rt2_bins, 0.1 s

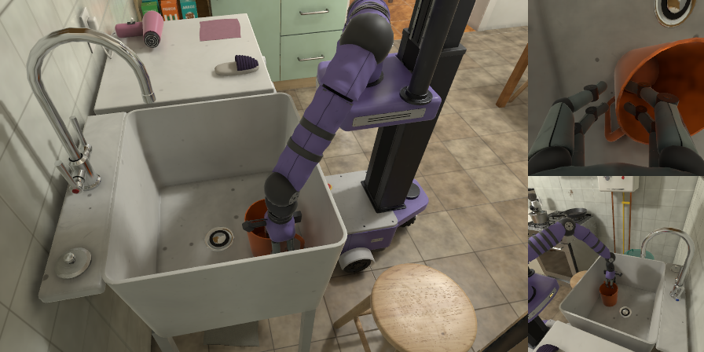R 399 421 108, 0 -10 -99, 7 -99 10, 23, tips 18 -20 147, 18 19 147, -18 19 147, -18 -19 147. Camera 514 941 923, -11 -68 -72, -98 18 -2

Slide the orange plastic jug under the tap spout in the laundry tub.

0 129 126 128 128 128 127 218 128 125 129 128 132 130 128 132 130 128 124 130
